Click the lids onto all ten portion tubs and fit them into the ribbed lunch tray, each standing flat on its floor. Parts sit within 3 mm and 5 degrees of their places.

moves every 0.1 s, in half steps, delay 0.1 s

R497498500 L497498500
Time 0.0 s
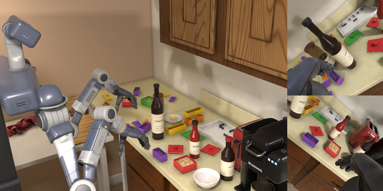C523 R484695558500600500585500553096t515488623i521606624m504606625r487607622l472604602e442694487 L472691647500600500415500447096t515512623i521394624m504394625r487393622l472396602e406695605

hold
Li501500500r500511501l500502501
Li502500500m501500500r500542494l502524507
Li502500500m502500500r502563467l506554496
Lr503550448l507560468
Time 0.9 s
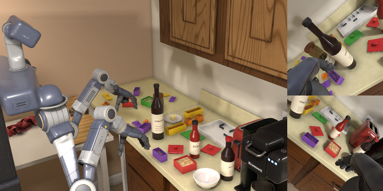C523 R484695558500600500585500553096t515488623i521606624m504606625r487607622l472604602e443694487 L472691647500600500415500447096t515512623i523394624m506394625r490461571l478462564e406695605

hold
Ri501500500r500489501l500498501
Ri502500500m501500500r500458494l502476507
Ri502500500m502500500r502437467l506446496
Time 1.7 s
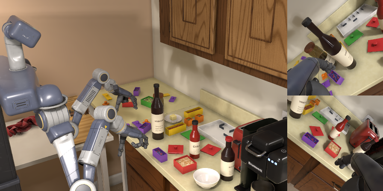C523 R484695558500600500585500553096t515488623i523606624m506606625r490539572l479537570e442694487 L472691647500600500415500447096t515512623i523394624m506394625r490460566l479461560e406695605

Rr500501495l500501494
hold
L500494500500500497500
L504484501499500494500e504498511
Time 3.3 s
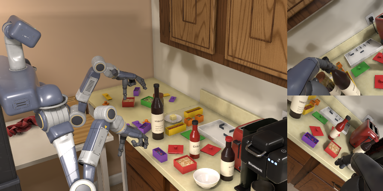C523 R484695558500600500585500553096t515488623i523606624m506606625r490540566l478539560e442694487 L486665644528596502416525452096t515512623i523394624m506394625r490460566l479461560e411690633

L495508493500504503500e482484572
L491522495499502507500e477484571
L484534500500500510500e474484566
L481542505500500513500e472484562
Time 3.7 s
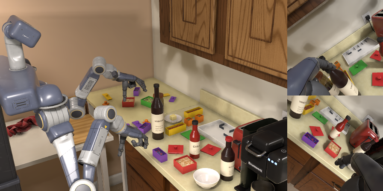C523 R484695558500600500585500553096t515488623i523606624m506606625r490540566l478539560e442694487 L485668642524597502414522454096t515512623i523394624m506394625r490460566l479461560e407686649

L477548507498498516500e470484558
L473552512496496518500e468484551
L470550515498496516500e468484544
L470548515498494516500e472486539
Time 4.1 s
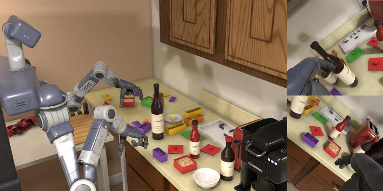C523 R484695558500600500585500553096t515488623i523606624m506606625r490540566l478539560e442694487 L480680644512599501413511452096t515512623i523394624m506394625r490460566l479461560e400683661

L472544513499494514500e475488531
L475536513499494512500e479490524
L478526508498496509500e484492518
L485516506499498507500e491494511
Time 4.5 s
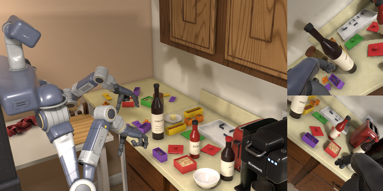C523 R484695558500600500585500553096t515488623i523606624m506606625r490540566l478539560e442694487 L474689647502600500415502448096t515512623i523394624m506394625r490460566l479461560e394680668

L492508504e498496506
L496502502499500502500
hold
hold
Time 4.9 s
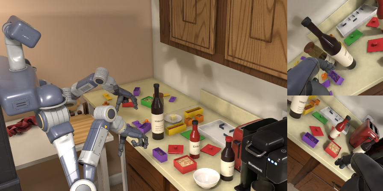C523 R484695558500600500585500553096t515488623i523606624m506606625r490540566l478539560e443694487 L473691648500600500415500447096t515512623i523394624m506394625r490460566l479461560e393680670

L497498498
L490500503500498500500t500493501i500511501m500507500
L480502512500496500500t500488501i500515501m500512500
L467504523500494500500t500488501i501513500m500512500
L453506531500490500500t500488500i501511500m500512500
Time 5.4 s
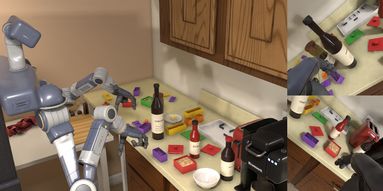C523 R484695558500600500585500553096t515488623i523606624m506606625r490540566l478539560e443694487 L471691649500600500416500446088t515505624i523405626m506401625r490460566l479461560e391680670

L437508542500486500500t500487500i500512500m500512500
L425510550500484500500t500487500i500512500m500512500e431526507
L417512557500482500500t500488500i500512500m500512500e422526505
L416512559500482500500t500489500i500512500m500512500e421528497
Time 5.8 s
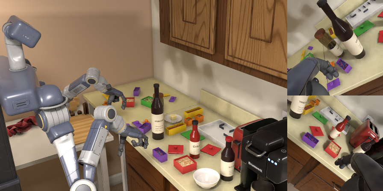C523 R484695558500600500585500553096t515488623i523606624m506606625r490540566l478539560e442694487 L458693658500600500421500438056t515490624i524420625m506416625r490460566l479461560e380686672

L417512557502482501500t500490500i500505500m500512500e423528491
L417512557502482501500t500492500i500504500m500505500e424526484
L416514556500482500500t500497500m500504500e423526475
L417512557500482500500t500501500i500501500m500501500
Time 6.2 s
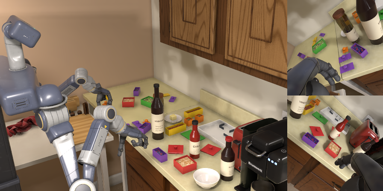C523 R484695558500600500585500553096t515488623i523606624m506606625r490540566l478539560e442694487 L440696671500600500431500428032t515477624i524430625m506430625r490460566l479461560e361692669

L417514557500482503500t500496499i500503499m500504499r500500499l500499499
L417518557500482503500t500498500i500501500m500501500r499500500
L428526550500484500500t500494499i500503499m500502499r500500499e444524448
L447538535500488500500t500501500i500499500m500499500r500500501l501500501e456524443
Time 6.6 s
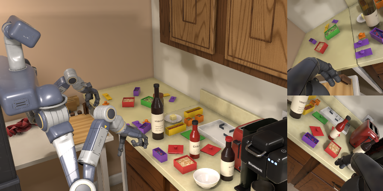C523 R484695558500600500585500553096t515488623i523606624m506606625r490540566l478539560e443694487 L421699683500600500441500419027t515474624i524433625m506433625r490460566l478461559e346698660

L467542520t500501500e474524446
L485538509502498501500e488520457
R498500499 L496526502
L498510499500498500500r500500499
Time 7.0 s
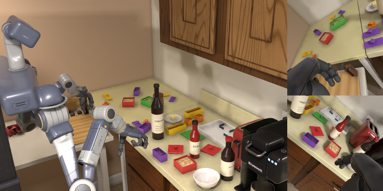C523 R484695558500600500585500553096t515488623i523606624m506606625r490540566l478539560e443694487 L413708689500600500446500416027t515474624i524432625m506432625r490460567l479461560e339703648

hold
hold
hold
L498500499
B502501499
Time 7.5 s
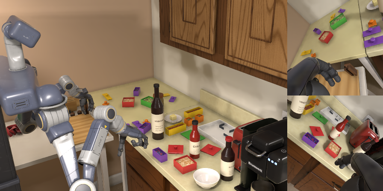C523 R484695558500600500585500553096t515488623i523606624m506606625r490540566l478539560e443694487 L413709689500600500447500415028t515474624i524432625m506432625r490460566l479461560e339704647

B509504494
B519507488
B529511482
B538515476
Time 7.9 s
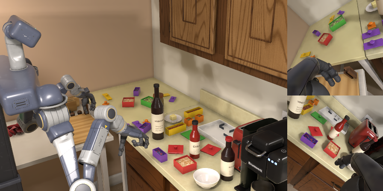C523 R485695558500600500586500551096t515488623i523606624m506606625r490540566l478539560e444694490 L418709691500600500445501416028t515474624i524432625m506432625r490460566l479461560e343704651

B546518471
B551519468
B554520466
B555520465
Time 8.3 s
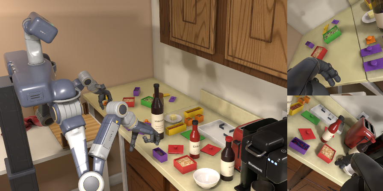C523 R498695566500600500590500544096t515488623i523606624m506606625r490540566l478539560e450694500 L442710704500600500438500421028t515474624i524432625m506432625r490460566l479461560e364704669

B554520466
B550519468
B545517472
B538514476
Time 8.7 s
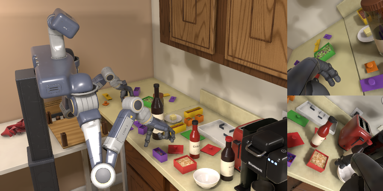C523 R514695572500600500594500534096t515488623i523606624m506606625r490540566l478539560e459694511 L473710715500600500430500428028t515474624i524432625m506432625r490460566l479461560e391704689

B529511482
B519507488
B508504495
hold
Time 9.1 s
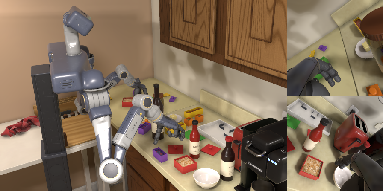C523 R524695575500600500596501528096t515488623i523606624m506606625r490540566l478539560e465694517 L491710720500600500426500432028t515474624i524432625m506432625r490460566l479461560e407704698

hold
hold
hold
hold
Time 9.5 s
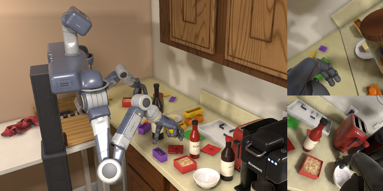C523 R522695575500600500596500528096t515488623i523606624m506606625r490540566l478539560e465694518 L490709720500600500426500432028t515474624i524432625m506432625r490460566l479461560e407704699

hold
hold
hold
hold
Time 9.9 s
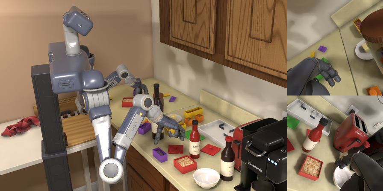C523 R524695575500600500596500528096t515488623i523606624m506606625r490540566l478539560e465694518 L491710720500600500426500433028t515474624i524432625m506432625r490460566l479461560e408704699

L497484500
L497466500500502500500
L493450499500508500500
L487438500500512500500
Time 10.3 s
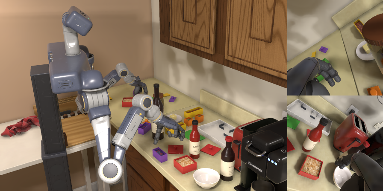C523 R523695575500600500596500528096t515488623i523606624m506606625r490540566l478539560e465694518 L490706720500600500426500433028t515474624i524432625m506432625r490460566l479461560e409703702

L481424498500518500500
L481420488500522500500e515452562
L500442464500518500500e529460551
L522476443e536468538
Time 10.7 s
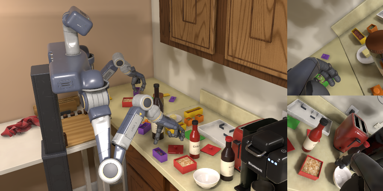C523 R523695575500600500596500528096t515488623i523606624m506606625r490540566l478539560e465694518 L487690719500600500418500443028t515474624i524432625m506432625r490460566l479461560e412695714

L530522445500498500500e517488514
L526562460500490500500e499520479
L519586479498488499500e478544450
L512594491498490499500e463548438
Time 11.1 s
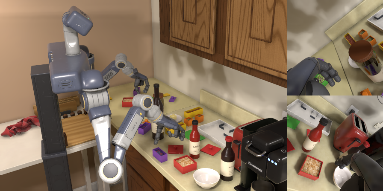C523 R524695575500600500596500528096t515488623i523606624m506606625r490540566l478539560e465694518 L493694708500600500418500443028t515474624i524432625m506432625r490460566l479461560e416693717

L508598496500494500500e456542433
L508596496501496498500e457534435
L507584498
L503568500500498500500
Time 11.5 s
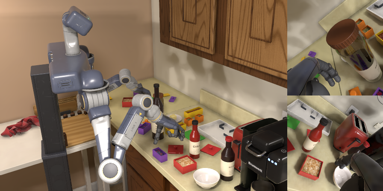C523 R523695575500600500596500528096t515488623i523606624m506606625r490540566l478539560e465694518 L496716707500600500421500439028t515474624i524432625m506432625r490460566l479461560e407702703

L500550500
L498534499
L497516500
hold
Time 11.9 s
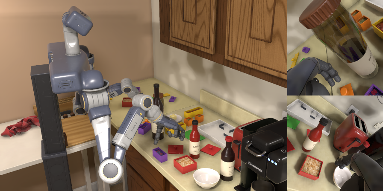C523 R523695575500600500596500528096t515488623i523606624m506606625r490540566l478539560e465694518 L497728707500600500422500438028t515474624i524432625m506432625r490460566l479461560e402704697

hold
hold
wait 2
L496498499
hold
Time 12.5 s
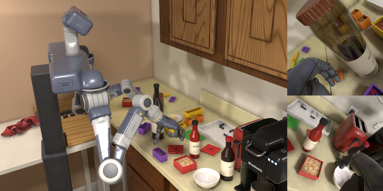C523 R523695575500600500596500528096t515488623i523606624m506606625r490540566l478539560e465694518 L497728707500600500422500438028t515474624i524432625m506432625r490460566l479461560e402704697

hold
hold
L502496504500504500500
L505494507500508500500
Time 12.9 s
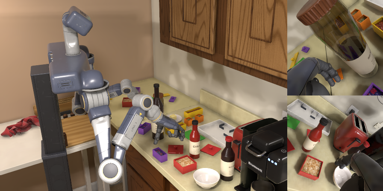C523 R523695575500600500596500528096t515488623i523606624m506606625r490540566l478539560e465694518 L496728707500600500421500438028t515474624i524432625m506432625r490460566l479461560e402704697

L509496512500514500500
L512498517501518498500
L517498521500522500500
L521498524500526500500
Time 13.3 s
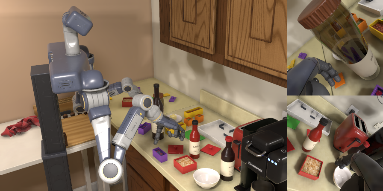C523 R523695575500600500596500528096t515488623i523606624m506606625r490540566l478539560e465694518 L499727710500600500415500448028t515474624i524432625m506432625r490460566l479461560e402702700

L525498527498530499500
L523498529498532499500
L520498526501528498500e507470543
L517500521501522498500e507474533
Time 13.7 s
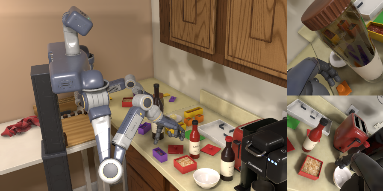C523 R523695575500600500596500528096t515488623i523606624m506606625r490540566l478539560e465694518 L505727716499600500405499469028t515474624i524432625m506432625r490460566l479461560e404697710

L512506514500514497500
L505510509498508499500
L500508503500504500500
hold
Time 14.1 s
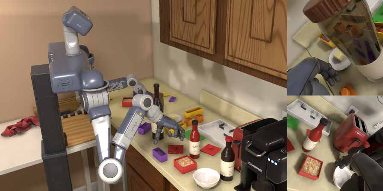C523 R523695575500600500596500528096t515488623i523606624m506606625r490540566l478539560e465694518 L507729719500600500402500478028t515474624i524432625m506432625r490460566l479461560e405693714

hold
hold
L497512500
L497524500
L497530500
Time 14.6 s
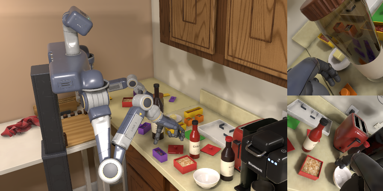C523 R523695575500600500596500528096t515488623i523606624m506606625r490540566l478539560e465694518 L507730719500600500402500479028t515474624i524432625m506432625r490460566l479461560e405694714

L498528499
L498522499
L498514499
L498508499
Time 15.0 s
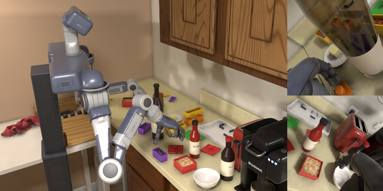C523 R523695575500600500596500528096t515488623i523606624m506606625r490540566l478539560e465694518 L507736720500600500402500478028t515474624i524432625m506432625r490460566l479461560e404696711

L498504499
hold
hold
hold
L497498500t500496500i500503500m500504500
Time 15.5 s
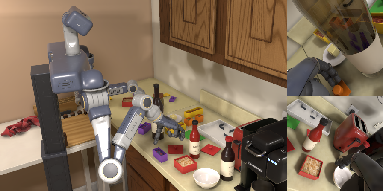C523 R523695575500600500596500528096t515488623i523606624m506606625r490540566l478539560e465694518 L507738719500600500402500479028t515474624i524432625m506432625r490460566l479461560e404696711

hold
L497500500t500496500i500504500m500504500
Lt500497500i500504500m500504500
Lt500497500i500504500m500504500
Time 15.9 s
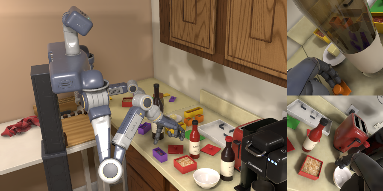C523 R523695575500600500596500528096t515488623i523606624m506606625r490540566l478539560e465694518 L507738720500600500402500478020t515470624i524436625m506436625r490460566l479461560e404696711

Lt500497500i500504500m500504500
Lt500497500i500504500m501504500
L497498500t500501500i500504500m500499500
Lt500497499i499500500m500501499l500500499
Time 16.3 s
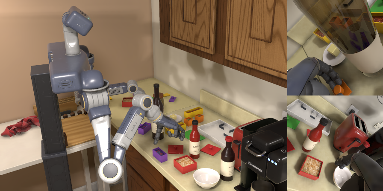C523 R523695575500600500596500528096t515488623i523606624m506606625r490540566l478539560e465694518 L507738720500600500402500478014t515469625i524440625m506439626r490460566l479461560e404696711

L498498499t501492498i499501499m500503498r500500498l500500498
L498490499t501489497i499502499m500505498r500500497l500500497
L501478498t501493498m500503499r500500497
L501460498t500493498i499504499m500504499r500500497l501500497
